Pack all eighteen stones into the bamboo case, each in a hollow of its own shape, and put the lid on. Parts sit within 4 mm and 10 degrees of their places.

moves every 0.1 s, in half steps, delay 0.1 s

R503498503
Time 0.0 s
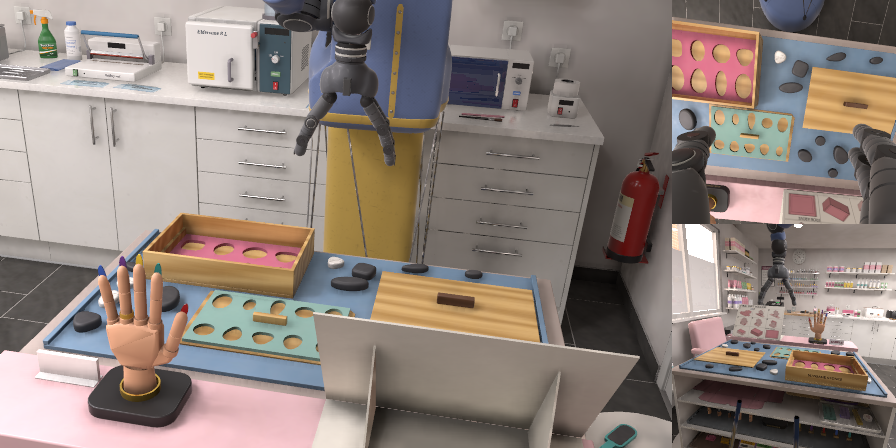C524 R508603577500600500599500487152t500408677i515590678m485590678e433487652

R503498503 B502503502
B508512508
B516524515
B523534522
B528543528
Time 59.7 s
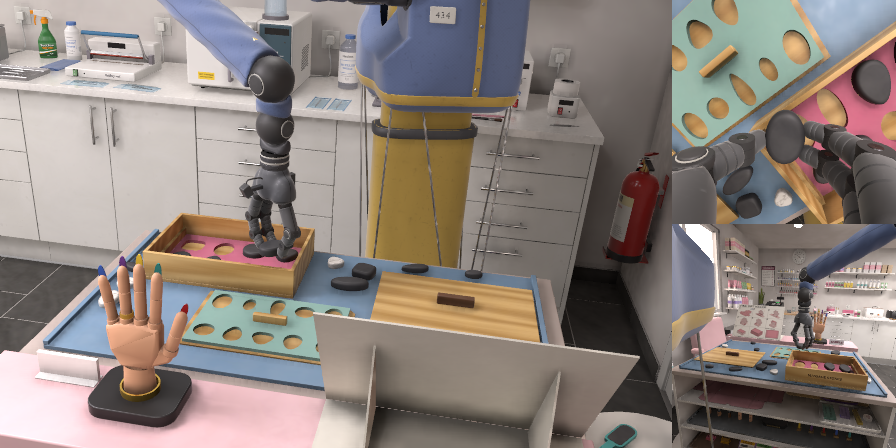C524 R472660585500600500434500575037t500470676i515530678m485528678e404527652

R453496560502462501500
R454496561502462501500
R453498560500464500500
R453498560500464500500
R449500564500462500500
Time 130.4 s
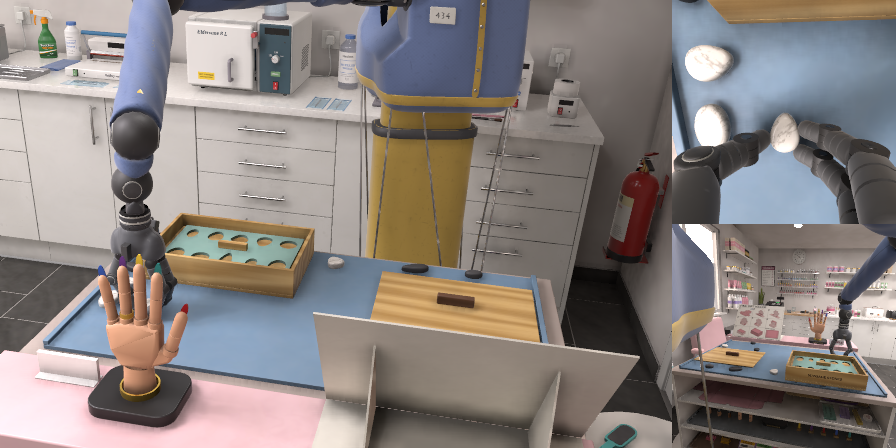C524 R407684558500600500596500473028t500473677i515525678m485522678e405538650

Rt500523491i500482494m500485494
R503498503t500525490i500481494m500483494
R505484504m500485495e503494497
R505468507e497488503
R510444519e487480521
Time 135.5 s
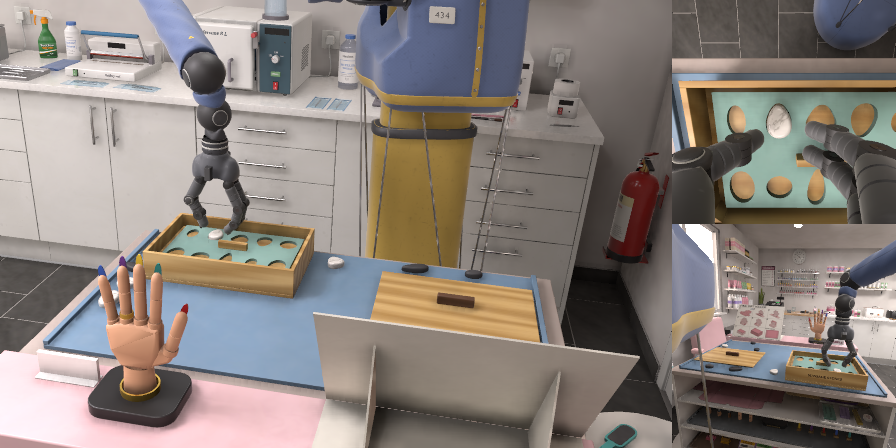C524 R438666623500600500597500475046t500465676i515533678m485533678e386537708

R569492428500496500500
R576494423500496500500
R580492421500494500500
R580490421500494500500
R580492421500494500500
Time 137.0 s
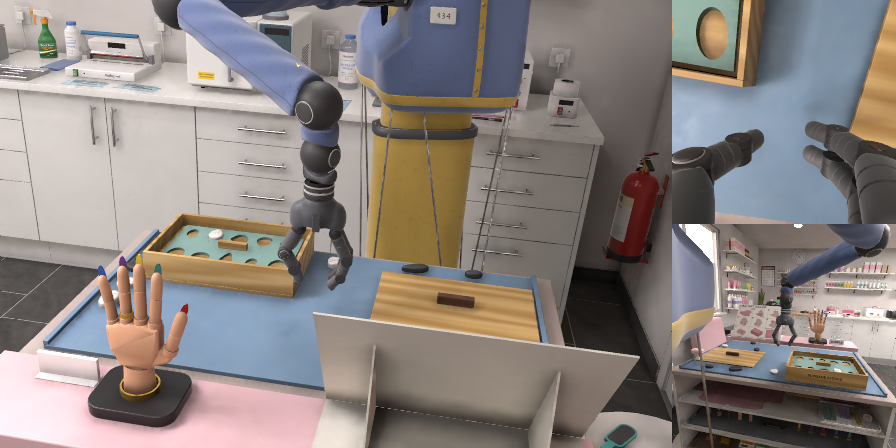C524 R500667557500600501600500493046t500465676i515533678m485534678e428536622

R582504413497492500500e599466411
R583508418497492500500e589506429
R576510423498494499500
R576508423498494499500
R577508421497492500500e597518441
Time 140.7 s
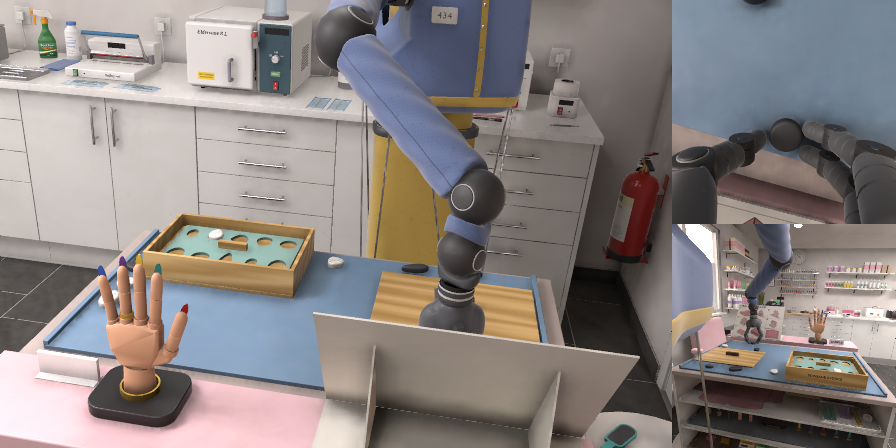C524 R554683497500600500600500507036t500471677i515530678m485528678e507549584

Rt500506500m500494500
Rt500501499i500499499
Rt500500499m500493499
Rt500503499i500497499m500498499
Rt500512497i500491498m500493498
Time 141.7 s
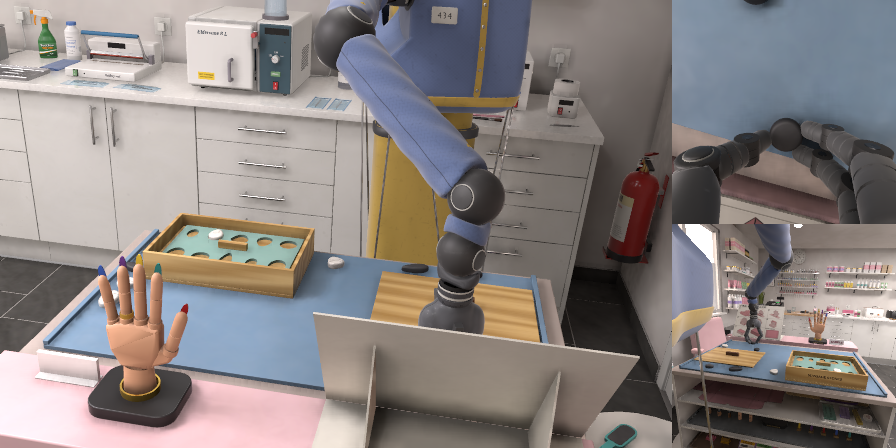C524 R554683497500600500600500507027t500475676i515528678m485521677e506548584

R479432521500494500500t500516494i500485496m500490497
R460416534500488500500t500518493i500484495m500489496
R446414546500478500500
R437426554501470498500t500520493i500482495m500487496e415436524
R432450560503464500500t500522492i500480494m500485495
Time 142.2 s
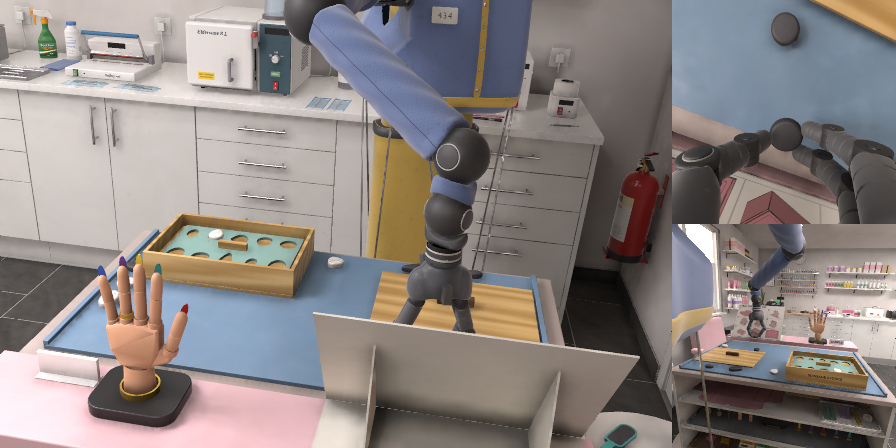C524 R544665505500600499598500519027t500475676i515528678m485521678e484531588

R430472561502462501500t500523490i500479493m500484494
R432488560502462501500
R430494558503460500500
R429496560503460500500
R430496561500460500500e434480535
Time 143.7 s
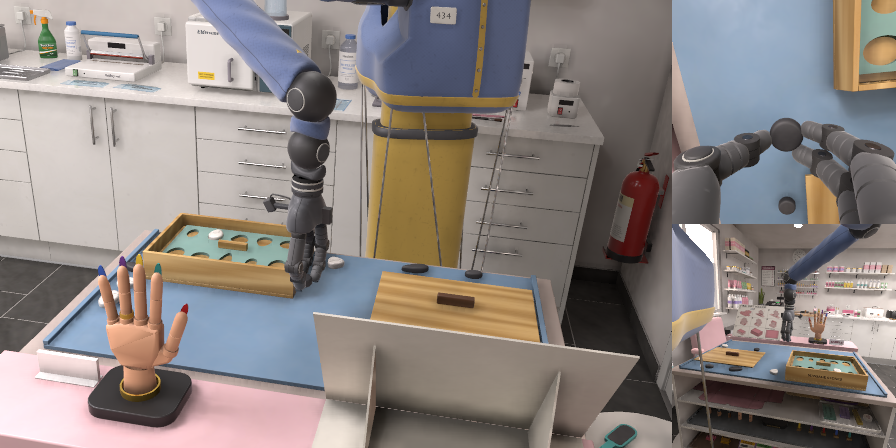C524 R487660552500600499527501596027t500475676i515528678m485521678e423521627

R430496561502462501500e441526568
R430498561502462501500e445518569
R432496560500460500500e444524573
R430498561502460501500e445528577
R429496560502460501500e454514574
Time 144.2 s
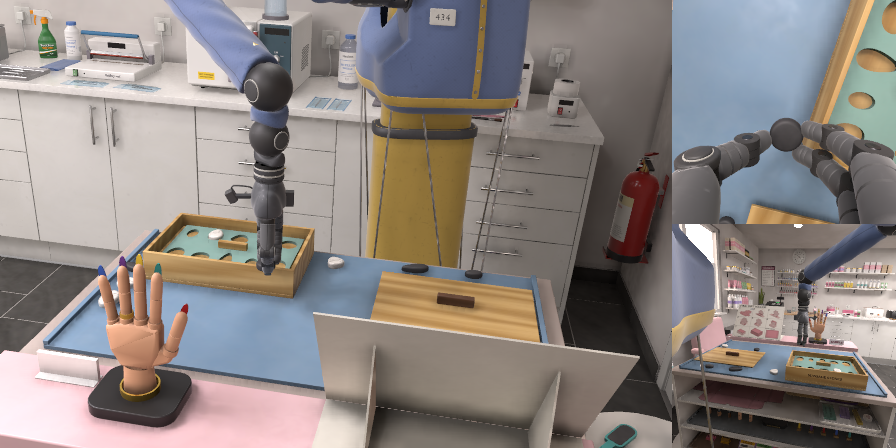C524 R470660567500600500493501600027t500475676i515528678m485521678e410526643

R430500561502460501500e455508575
R430494558500462500500
R428498564500464500500
R420508573502466501500
R418506569502472501500
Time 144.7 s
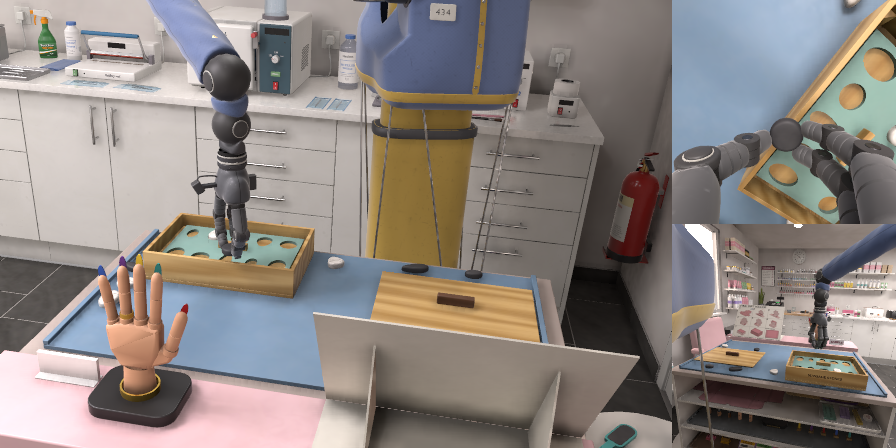C524 R450660583500600500458500591027t500475676i515528678m485521678e397528666

R423508566500480500500
R440508553500488500500
R458508538e486520552
R479502521e493518529
R492498509t500517494i500483495m500488496
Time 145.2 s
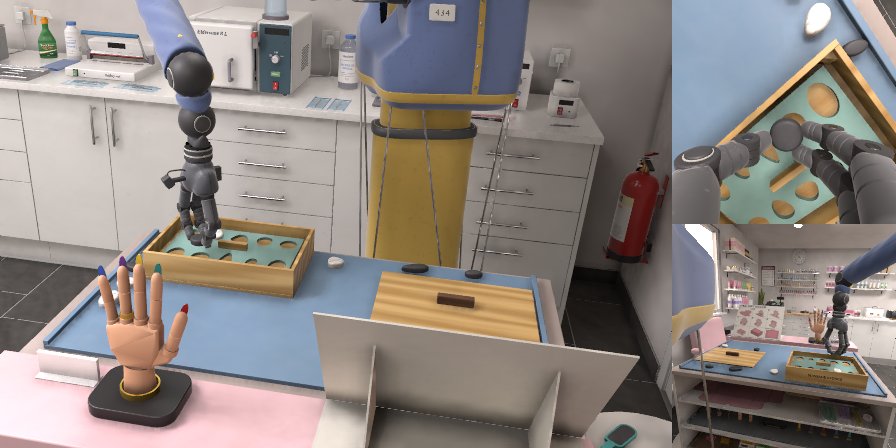C524 R431664599501600500444500583027t500475676i515528678m485521678e390534689

Rt500516495i500484496m500489497
hold
Rm500489496
R503500505
R508504509
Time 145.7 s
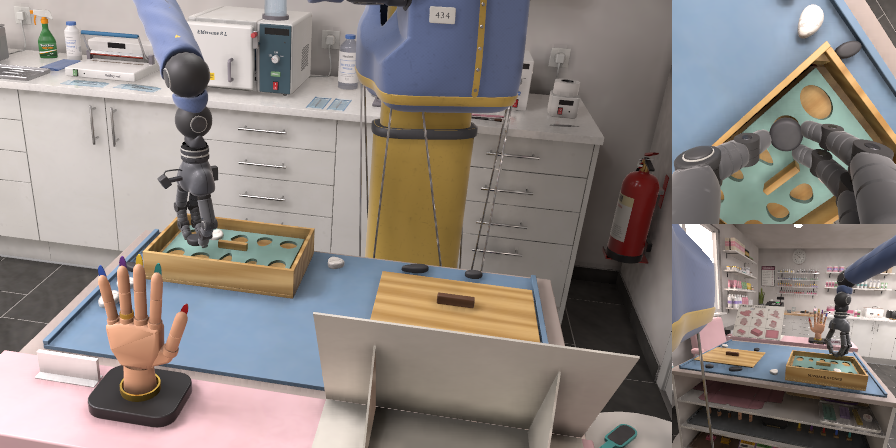C524 R430663599500600500444500583028t500474677i515528678m485521678e390534689

R511512509499500502500
R511522509
R508528507
R505526504
R502520501
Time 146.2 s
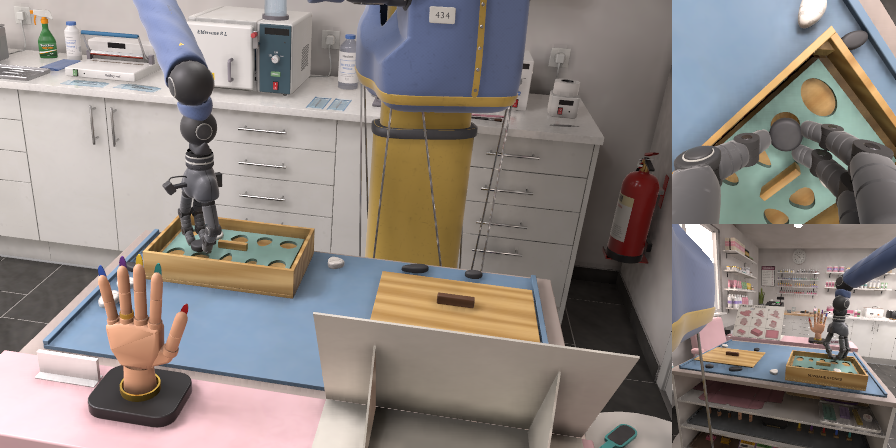C524 R432669601500600500444500583027t500474677i515528678m485520678e390535687

R502514501
R503506503
hold
Rt500518493i500484495
Rt500517494i500485495m500490497
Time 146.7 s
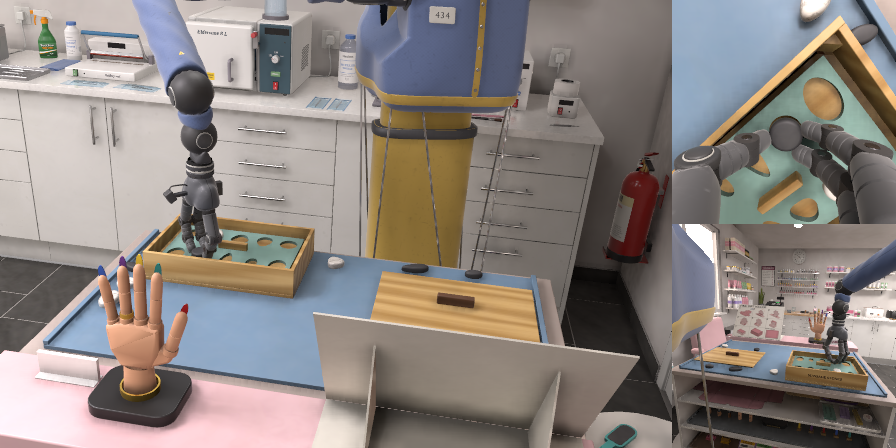C524 R432673601500600500444500583027t500474677i515528678m485520678e390535686

hold
Rt500509497i500492498m500495498
Rt500499500i500500501m500499500
Rt500498500i500501500m500501500
Rt500497500i500503500m500503500
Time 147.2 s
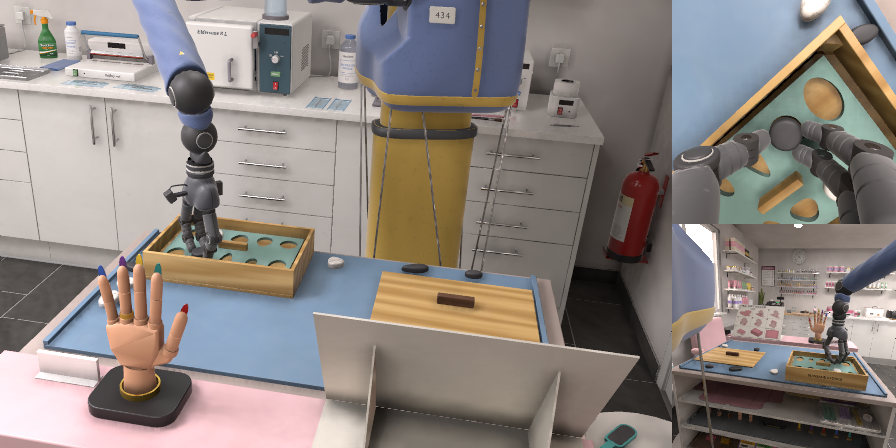C524 R432672601500600500444500583030t500473677i515528679m485521678e390535686

Rt500497500i500504500m500504500
Rt500493500i500509500m500511500
Rt500493500i500509500m500510500
Ri500508500m500508500
Rt500498500i500505500
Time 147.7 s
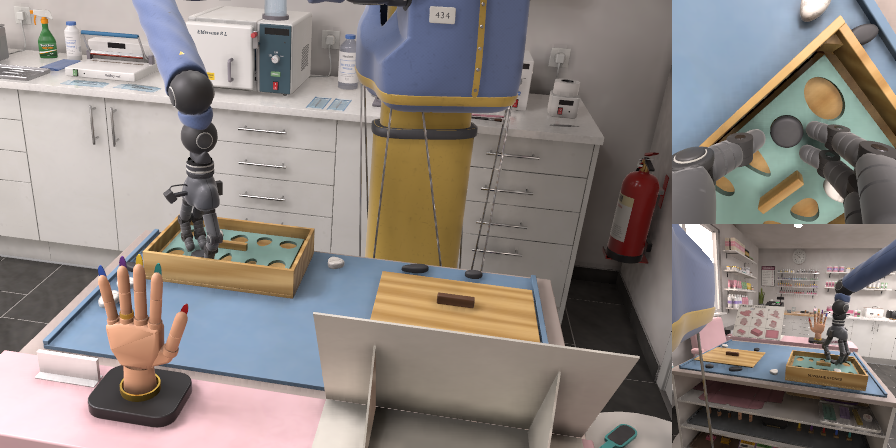C524 R432673601500600500444500583047t500465677i515537678m485532678e390535686

hold
R502490501m500501500
R502476501
R510462498i500497500
R524458491500498500500i500495500
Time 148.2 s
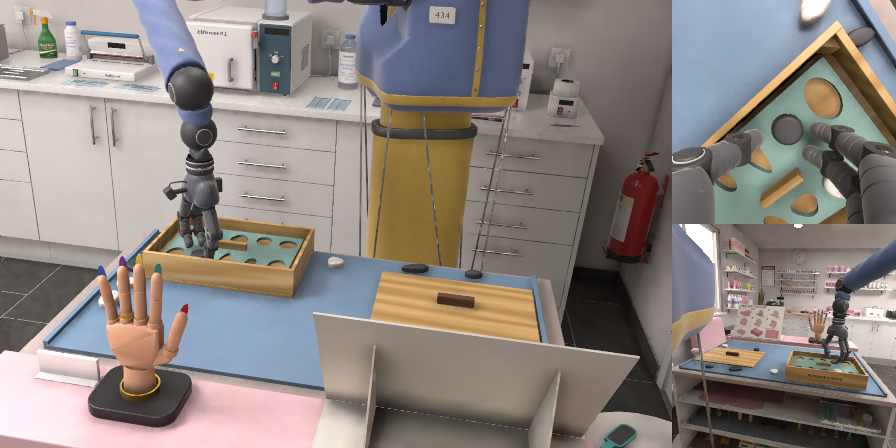C524 R432670601500600500444500583049t500464677i515539678m485533678e390535687

R545466476500496500500i500495500
R570480460500492500500i500496500
R589492448500488500500e529486406
R597496444500484500500
R601496443500482500500
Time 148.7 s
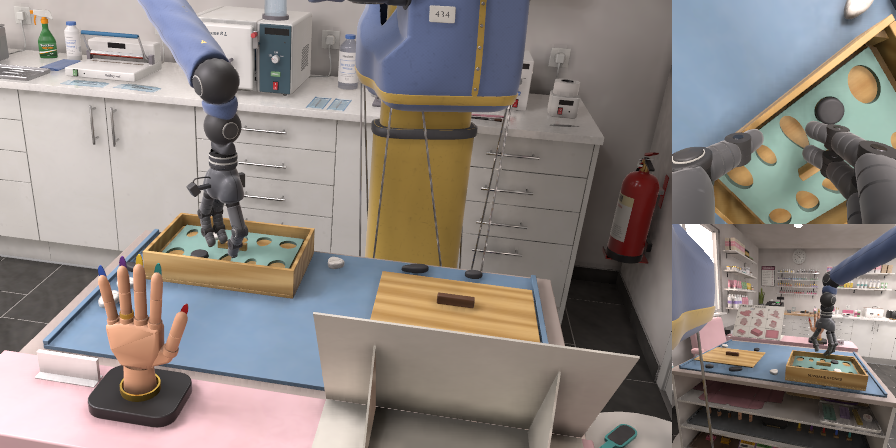C524 R451664589500600500436500577047t500464677i515534678m485533678e396532669

R600498447500482500500
R599496446500480500500
R600496444500480500500e557486401
R600496444498482499500e563486404
R603494441498480499500
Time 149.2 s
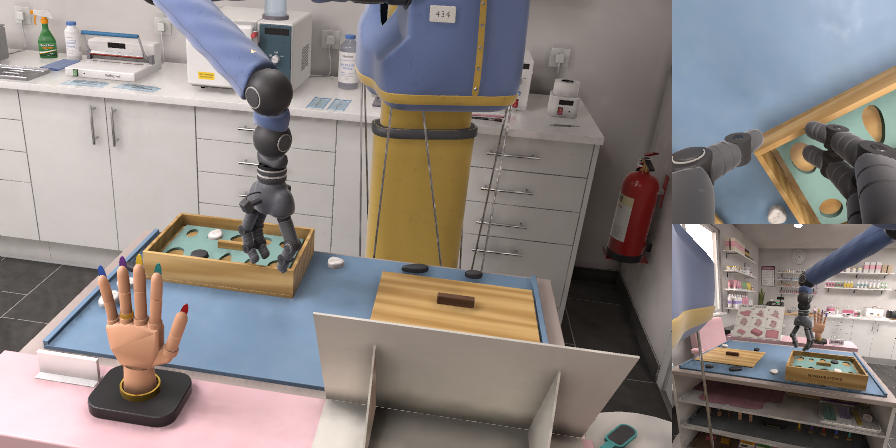C524 R475664575499600500425499566046t500464677i515533678m485533678e407530647

R600498444500480500500
R600502444500480500500
R599512446500482500500
R597514444498482499500
R599518446498480499500e579512426
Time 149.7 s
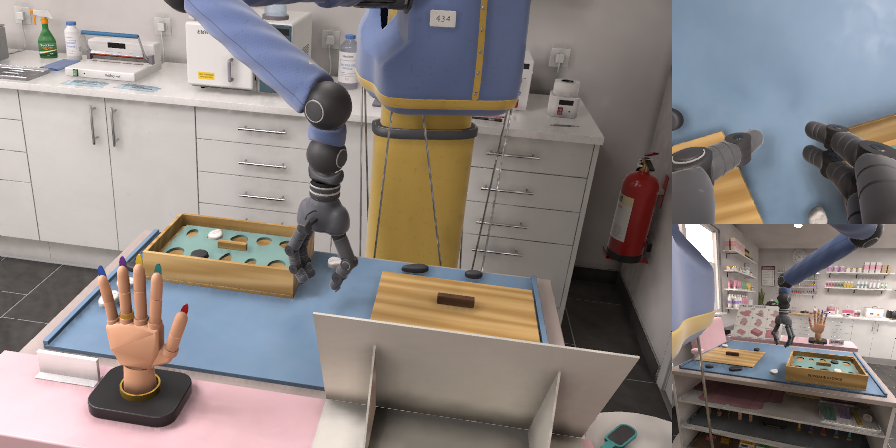C524 R504667557499600500413499550046t500464677i515533678m485533678e431531618

R599520446498480499500e586510427
R600520444498480499500
R599524446498482499500
R594518447497486500500
R586516453497490500500
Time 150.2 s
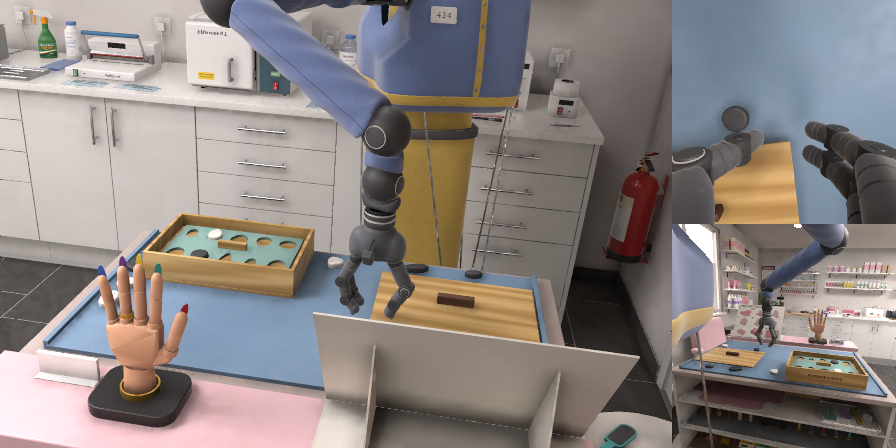C524 R530673541500600501406500534046t500464677i515533678m485533678e456535600

R570512463
R549510474498498499500
R529504485
hold
hold
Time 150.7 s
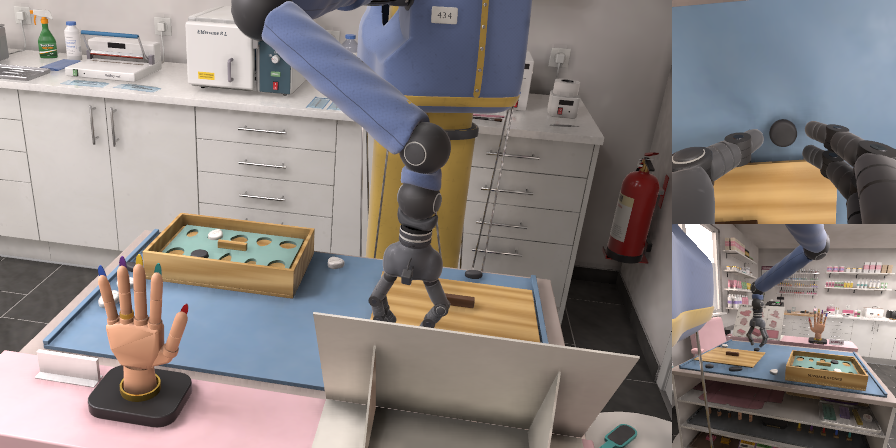C524 R541676534500600500405500532046t500464677i515533678m485533678e467537594

hold
hold
R506506505
R506514511
R506524511
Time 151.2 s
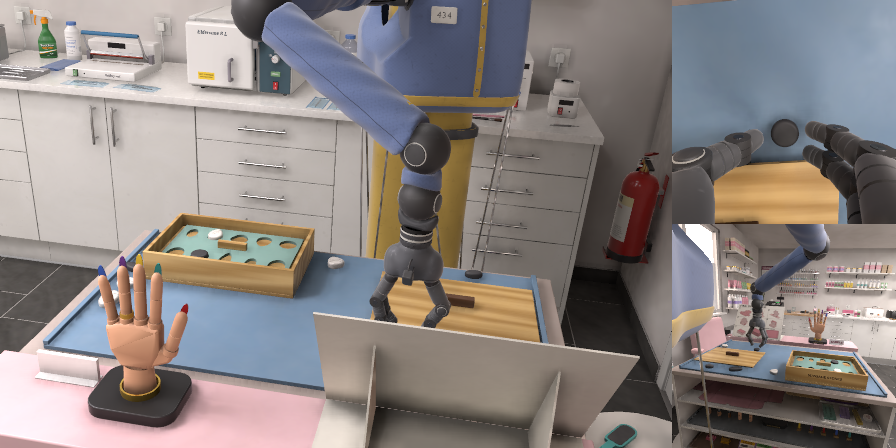C524 R542678535500600500405500532046t500464677i515533678m485533678e467539594

R503530508
R502528507
R502518504
R502506501
hold
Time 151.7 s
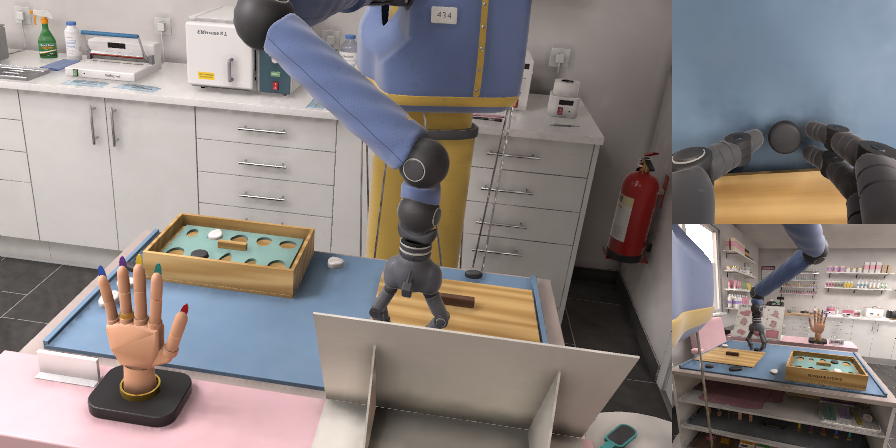C524 R542684536500600500405500532046t500464677i515533678m485533678e469542594

hold
Rt500505500i500495500m500495500
R502500501500500500500
Rt500505500
Rt500506500i500495500m500495500
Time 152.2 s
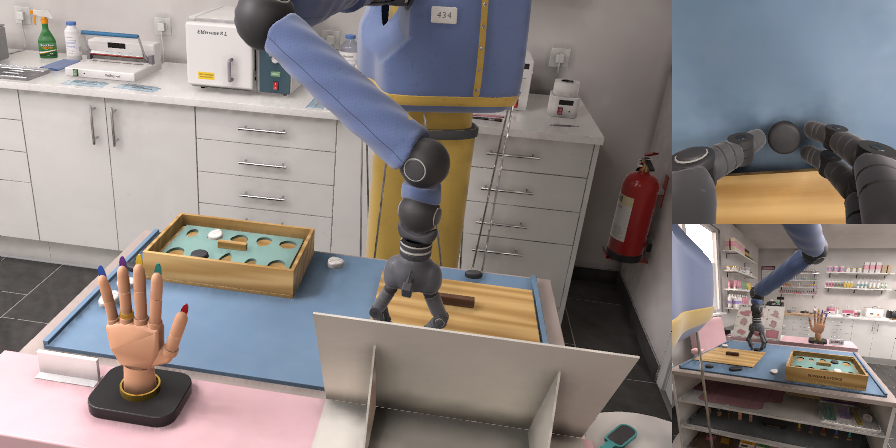C524 R542684536500600500405500532040t500468677i515532678m485529678e469542594

R503500503m500495500
Rt500506500i500494500
Rt500506499m500495500
Rt500501499m500501500
Ri500493500
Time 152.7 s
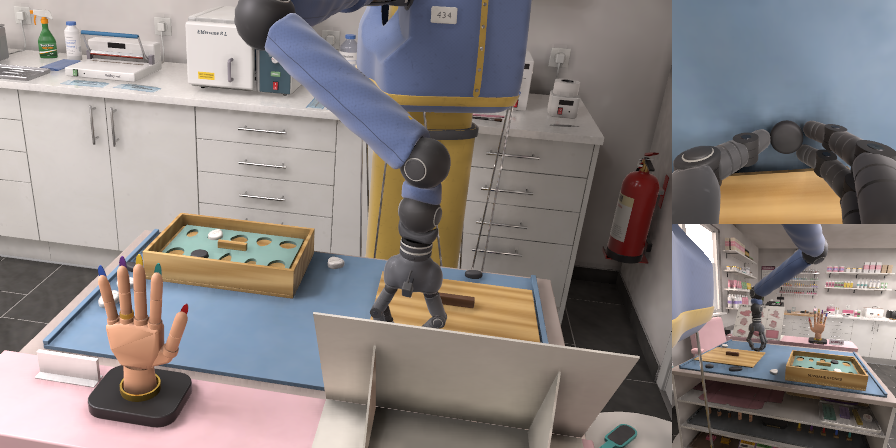C524 R542684536499600500405499532033t500473677i515532679m485526678e469542594

hold
Ri500493499
Ri500492499m500499500
hold
Rt500499500
hold
Ri500492499
hold
Rt500503499i500495498m500497499
Rt500512496i500488496m500490497
Rt500520493i500482494m500484495
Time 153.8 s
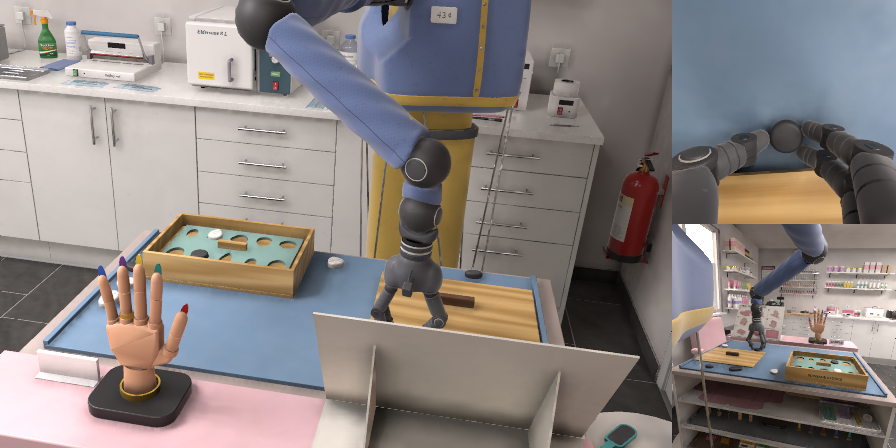C524 R542684536499600500405499532032t500472676i515529678m485526678e469542594

R502492501t500522492i500480494m500483494
R502480501e496490502
R496460510e490474502
R489440522500498500500e472464510
R475426537500492500500
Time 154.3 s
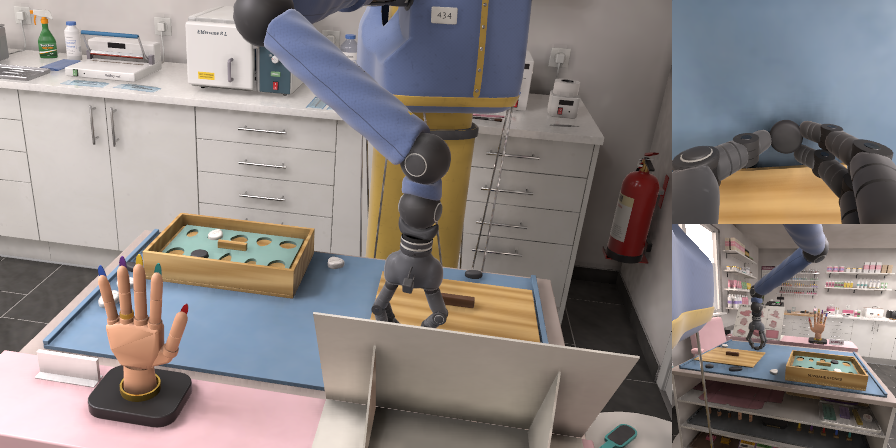C524 R541678537500600500405500532028t500474676i515527678m485523677e466537595

R465420549500488500500
R457422558500484500500
R449442573502480501500
R444462579502478501500
R440482583502478501500e431486548
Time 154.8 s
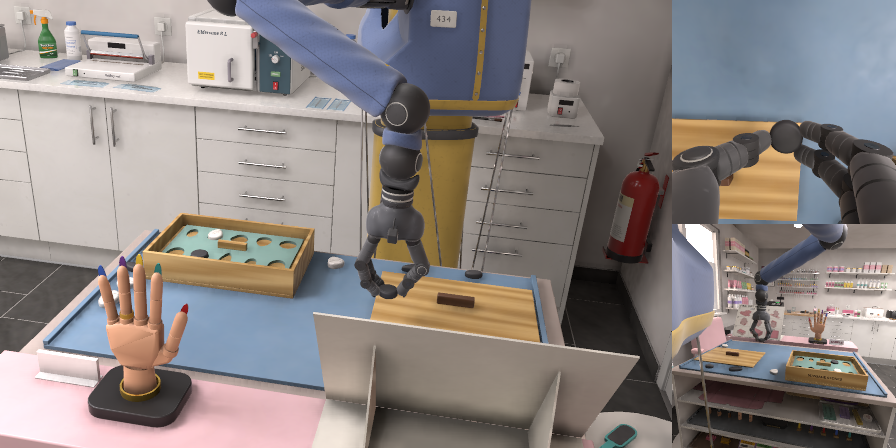C524 R530661552500600499402500518028t500474676i515527678m485523677e447526606

R437494586502478501500e426490554
R439498587503478500500e429496557
R438500589503478500500e430500561
R437496586500478500500
R439498587502480501500
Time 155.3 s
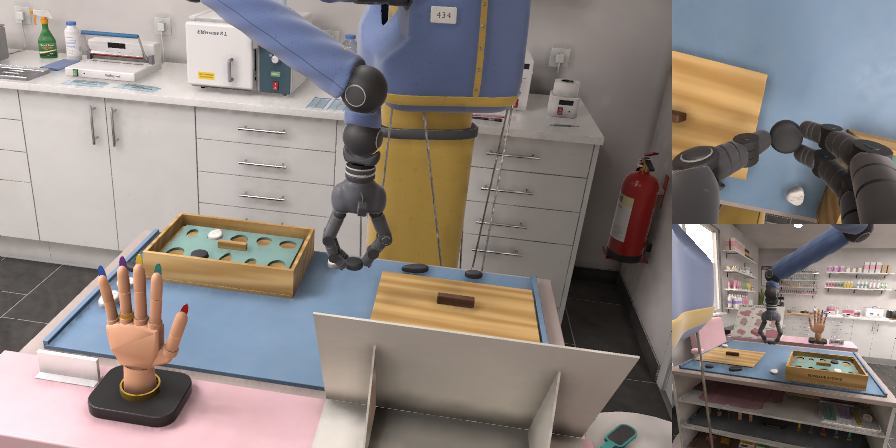C524 R513660575500600499400500497028t500474676i515527678m485523677e427524623

R440496586502480501500
R439498587502478501500
R436500588502478501500e433506585
R437502586502480501500e435524592
R437504586502480501500e430536604
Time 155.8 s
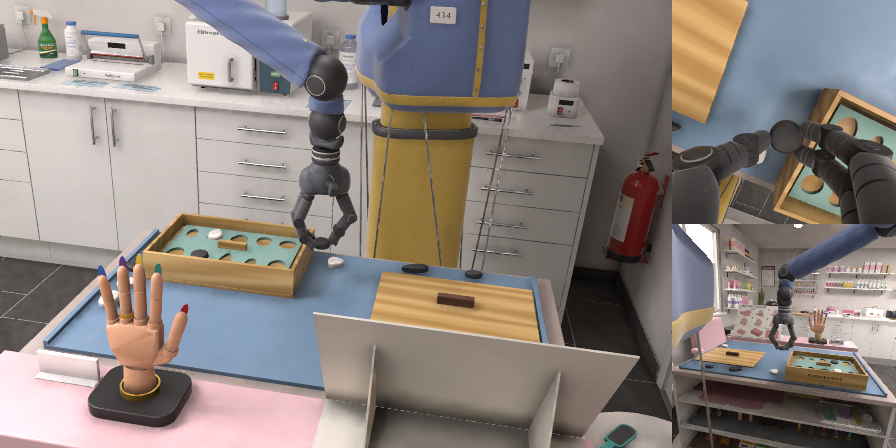C524 R496660599500600499403500477028t500474676i515527678m485523677e408527645

R441508582500484500500
R449508573500490500500
R461512559502494501500
R473506540
R485504524
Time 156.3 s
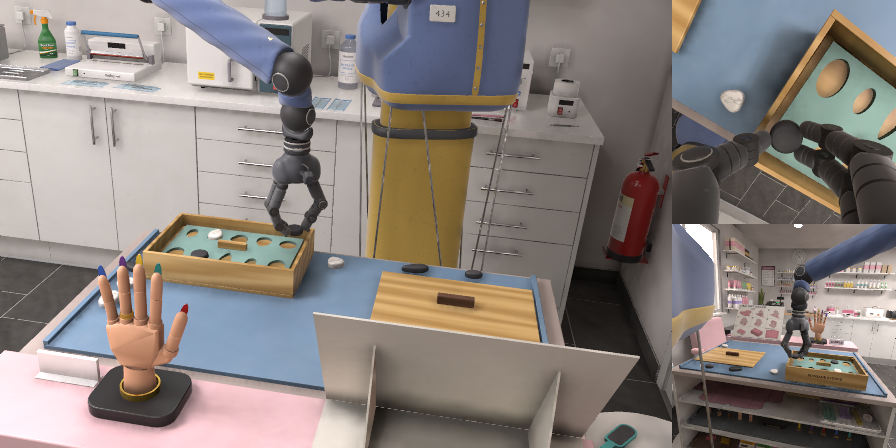C524 R482663617500600499406500467028t500474676i515527678m485523677e397532667

R495500512
hold
hold
R502498504500494500500
R499502507500488500500
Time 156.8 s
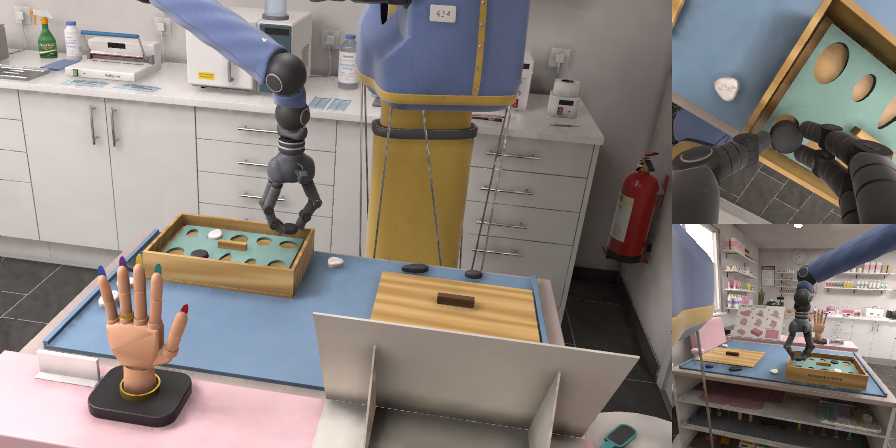C524 R480664619500600500406500467028t500474676i515527678m485523677e396533669

R499506507500480500500
R500506506500476500500
R500506506500474500500
R500510503500476500500
R502520501500484500500
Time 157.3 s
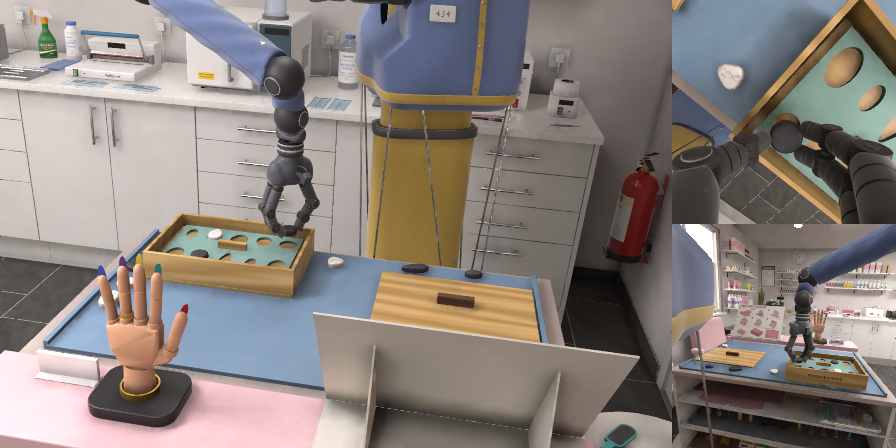C524 R480666621500600500413500450028t500474676i515527678m485523677e396533669

R503528503
R502526504499498502500
R502516501e499516504
R502506501500500500500e498516509
Re496510510
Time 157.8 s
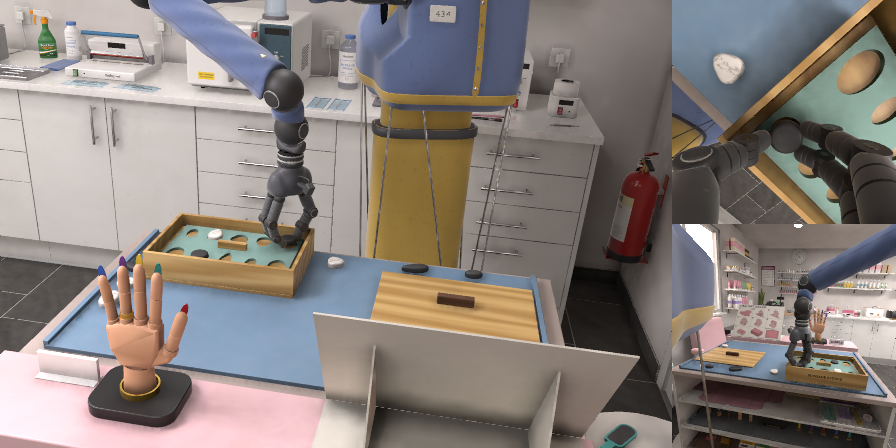C524 R480673620500600500417500444028t500474676i515527678m485523677e397537667

hold
hold
R503496503t500517494i500487496m500488496
Rt500506498i500495499m500496499
Rt500499500i500501500m500501500
Rt500498500i500502500m500502500
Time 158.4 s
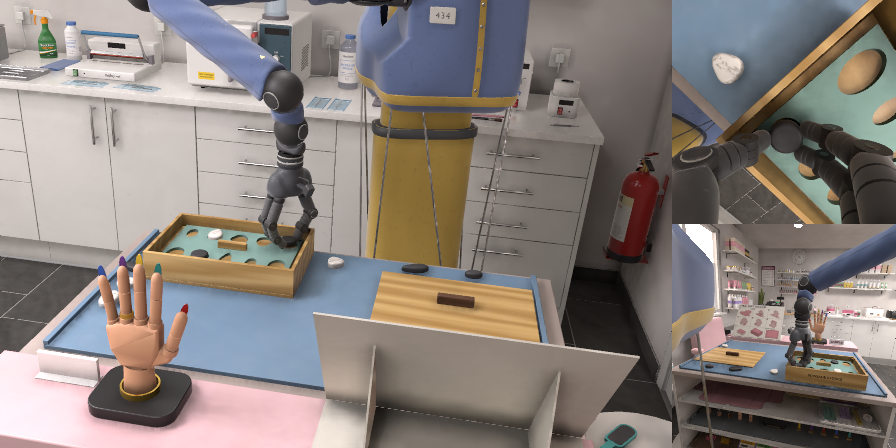C524 R480672621500600500417500444027t500475675i515526678m485522677e397537668

Rt500495500i500504500m500504500
Rt500494500i500505500m500505500
Rt500494500i500505500m500508500
Rt500495501m500507501
hold
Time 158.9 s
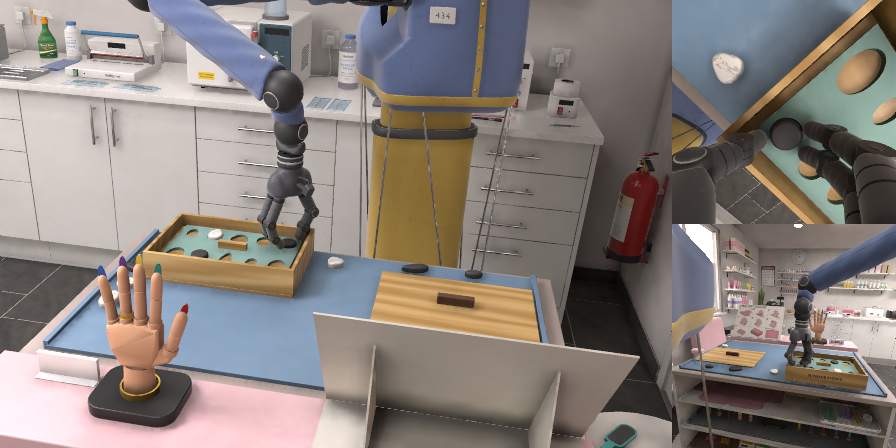C524 R480672621500600500417500444042t500467676i515533678m485530677e397537668

Rt500498501m500503501
R502494501
R502482501
R506468500
R521458489
R541454472
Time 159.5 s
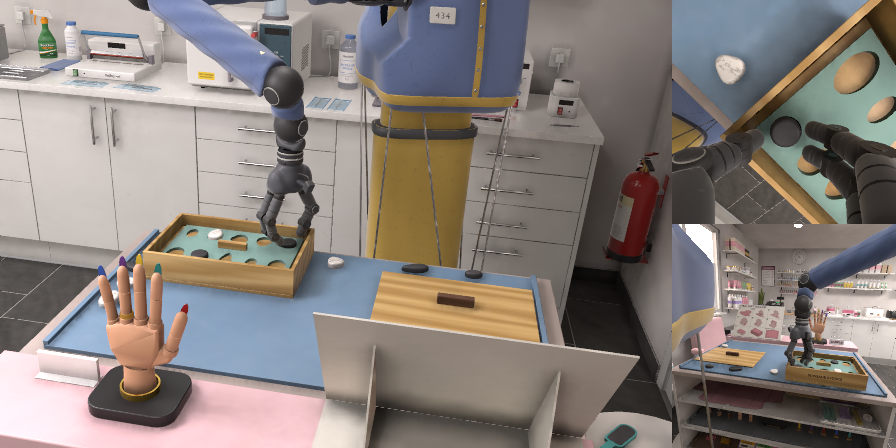C524 R480669620500600500417500444045t500466677i515533678m485533678e396536669

R564466452e533484423
R582482437500498500500e554482396
R589494432e561490391
R591498433500498500500
R591502433500498500500
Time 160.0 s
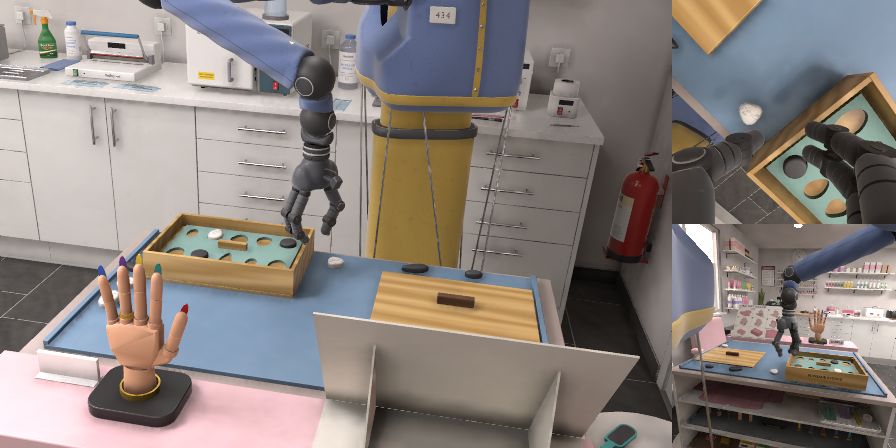C524 R497663607500600500418500443045t500466677i515533678m485533678e408532646

R591504433
R591506433498496499500
R589506432e579502420
R589508432
R589506432498498499500
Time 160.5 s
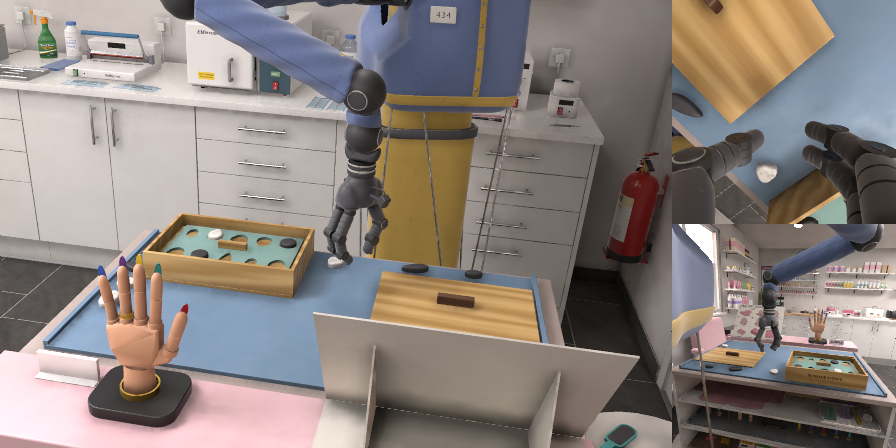C524 R523665586500600500419500441045t500466677i515533678m485533678e434533616

R588506433498496499500
R588508433
R591508433497496500500
R591508433
R589506435500498500500e592510450
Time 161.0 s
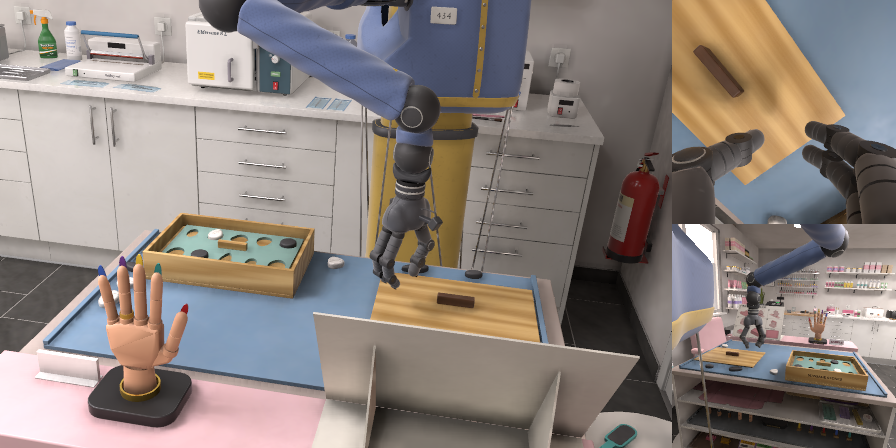C524 R544668568500600500421500439045t500466677i515533678m485533678e453536602

R588506433500498500500e593508454
R589506432497496500500e595510459
R589508432
R589506432498498499500
R589508432498498499500
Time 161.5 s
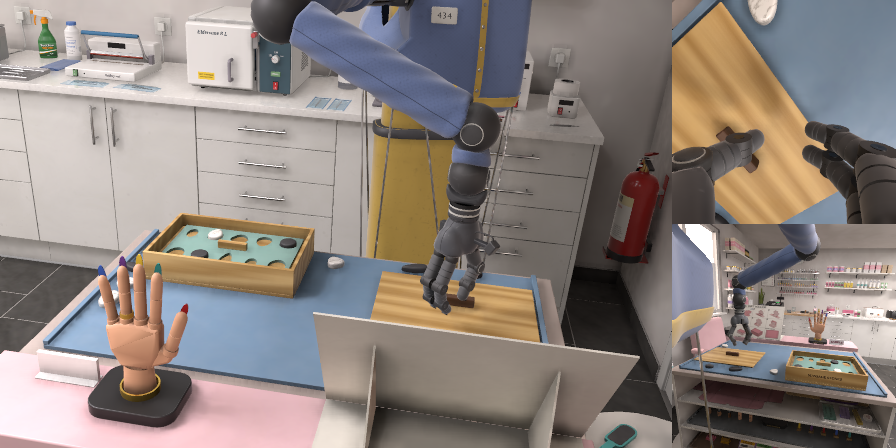C524 R570671547500600501423500437045t500466677i515533678m485533678e485539588

R588510433497498500500
R587512435497498500500
R580512440497498500500
R572512446
R553508461
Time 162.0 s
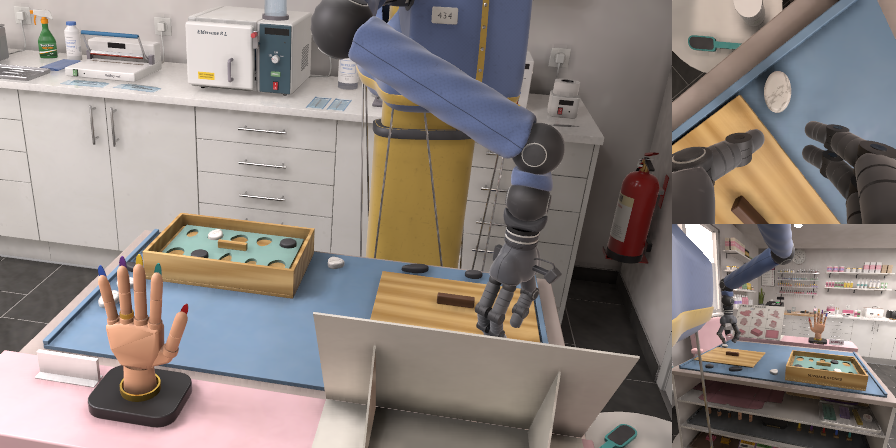C524 R593674529500600501424500435045t500466677i515533678m485533678e513544582

R535506475
R515502489
hold
R500496503
hold
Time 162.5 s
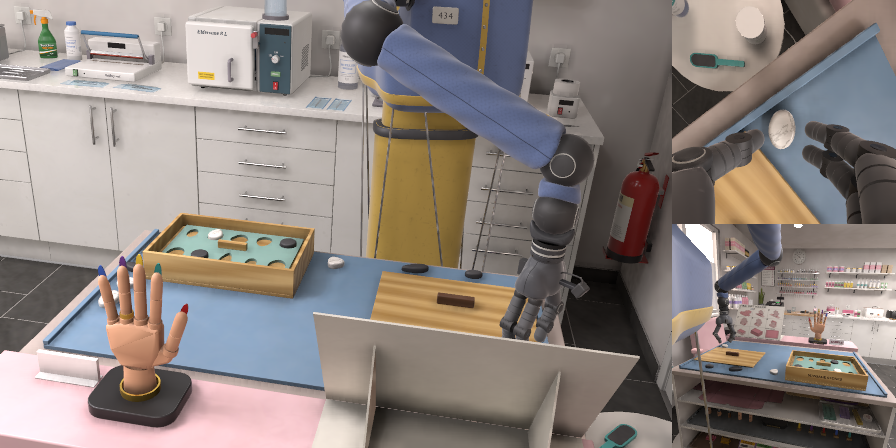C524 R599676524500600500424500435045t500466677i515533678m485533678e519545582

R503498503
R500506506
R496516507
R496526507
R499530504
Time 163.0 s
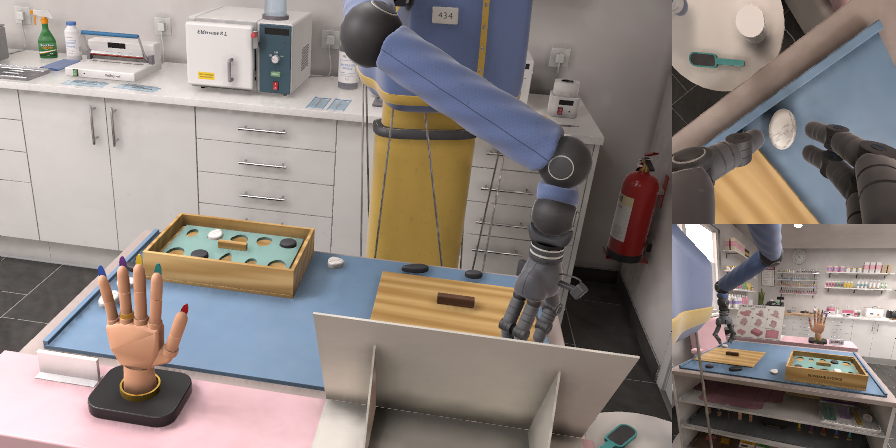C524 R599678524500600500424500435045t500466677i515533678m485533678e519546582

R500526503
R500518503
hold
R503500503
hold
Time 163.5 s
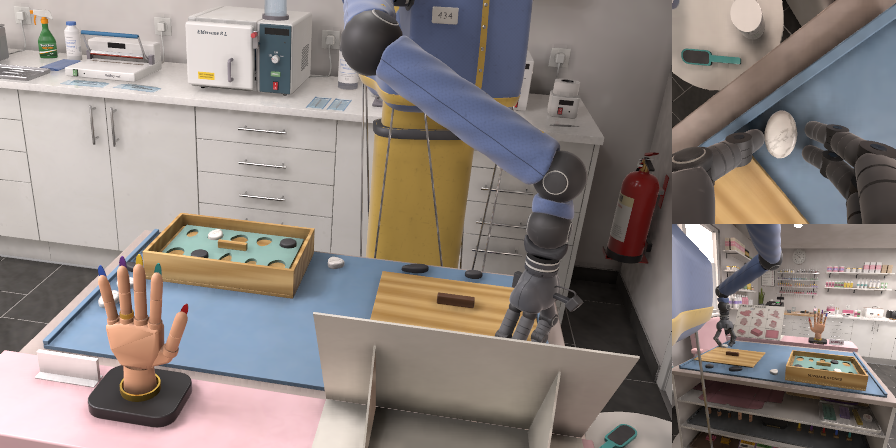C524 R598684525500600500424500435045t500466677i515533678m485533678e520550583

hold
Rt500505500i500496500m500495500
hold
Ri500496500
Rt500499500i500496500m500495500
Ri500496500m500495500
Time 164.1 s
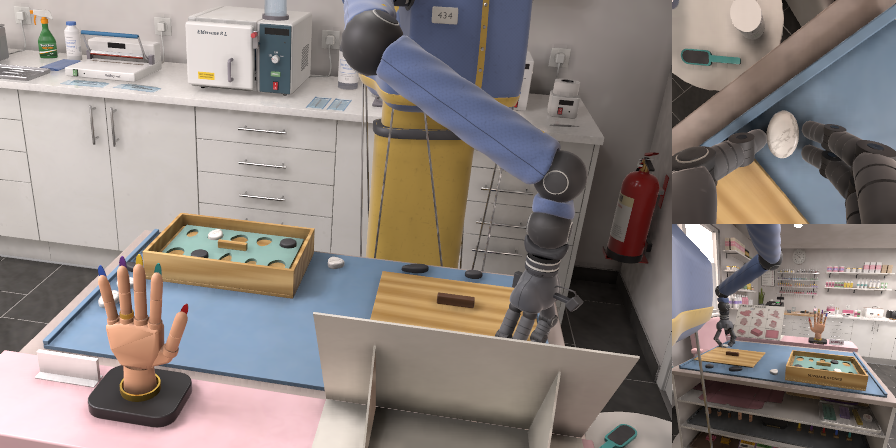C524 R598684524499600500424499435039t500469677i515530678m485532678e520550583

Ri500496500m500495500
Rt500499500i500496500m500494500
Ri500496501
Ri500496500
Ri500495500m500493499
Ri500500499
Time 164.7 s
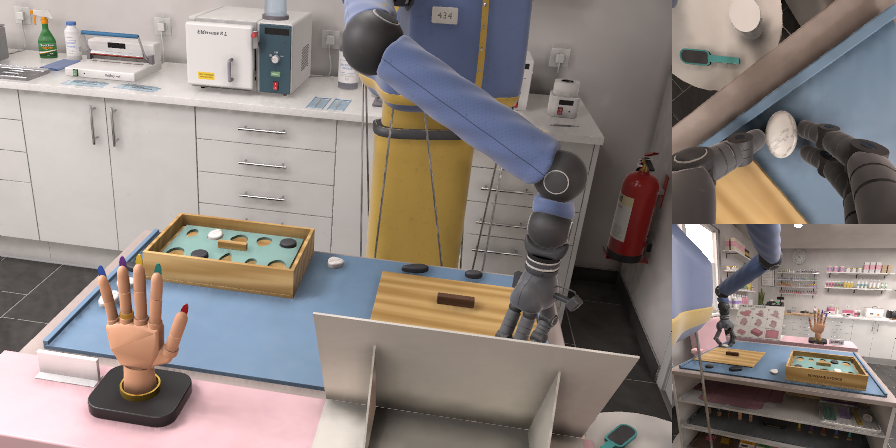C524 R598684524499600499424499435038t500467677i515523678m485531679e520550582

hold
Ri500501500m500494500
Rm500495500
hold
Rm500494500
hold
Rm500493499
Rm500492499
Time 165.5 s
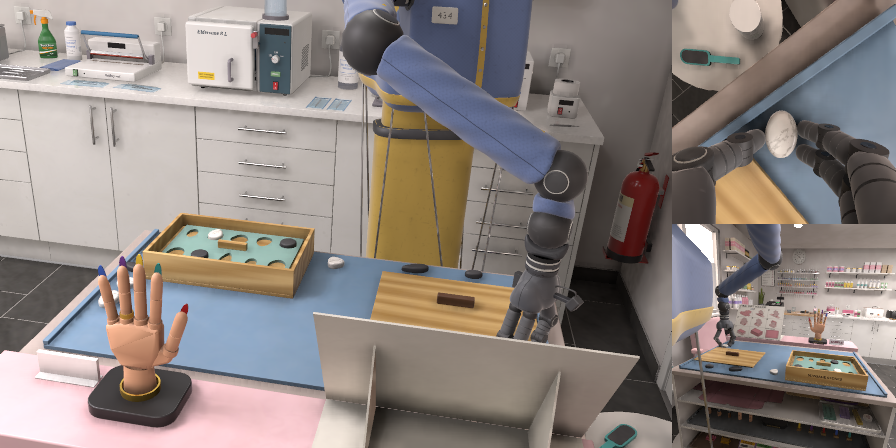C524 R598683524499600499424499435035t500467677i515524678m485525679e520550582

hold
Rm500493499
Rm500494500
hold
Rm500493499
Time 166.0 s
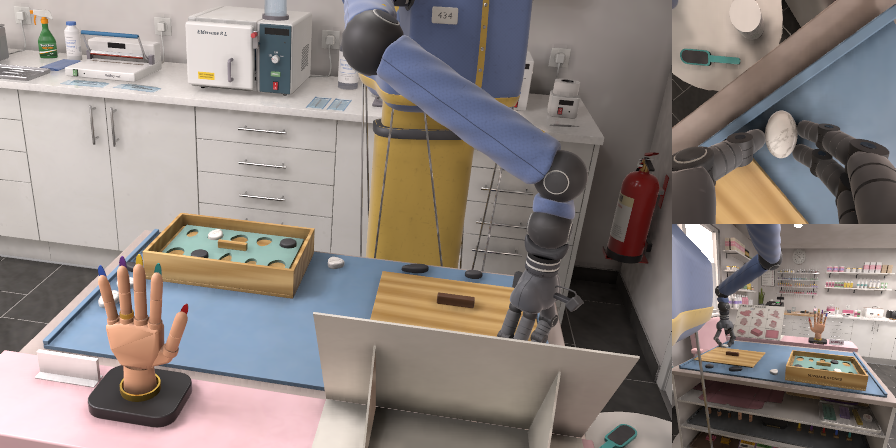C524 R598683524499600499424499435033t500467677i515524678m485521679e520550582

Rm500492499
hold
Rt500509498i500493498m500491497
Rt500518495i500487496m500485494
Rt500524491i500482493m500480491
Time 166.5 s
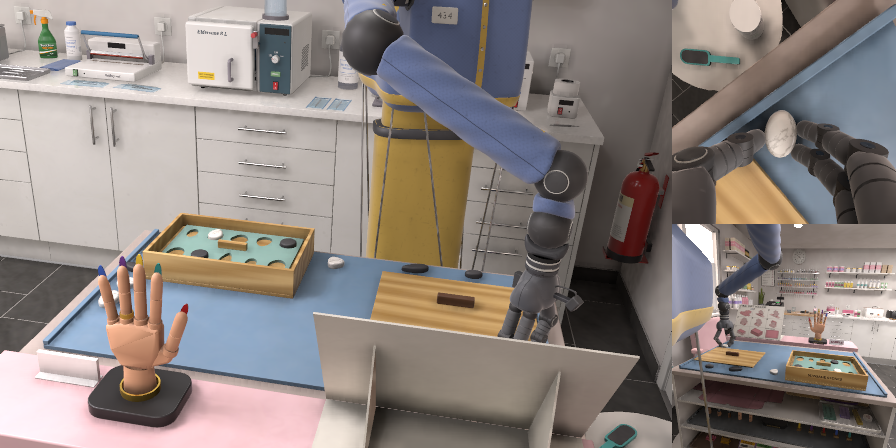C524 R598684524499600500424499435029t500469676i515522678m485519679e520550582

Rt500523492m500481492
R502492504t500523492i500482494m500480492
R502480504
R493458508501502498500t500520493i500484494m500482493
R478436516500504500500t500516495i500488496m500486495
R460422524500506500500t500517495i500487496m500485495
